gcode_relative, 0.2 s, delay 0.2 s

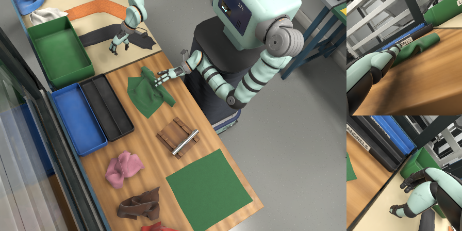R 503 -213 899, 0 0 -100, 100 0 0, 40, tips 12 13 105, 18 65 105, 3 66 106. L 356 -40 779, 47 -22 -86, -87 -25 -42, 25, tips 47 -87 63, 23 -121 81, 4 -129 86. Base. Camera 751 552 1938, -27 -31 -91, -87 49 8

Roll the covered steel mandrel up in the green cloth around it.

T1 G91 G1 X0.0 Y0.0 Z0.0 A0.0 B0.0 C0.0 S40.4
T2 G91 G1 X4.3 Y0.1 Z-3.0
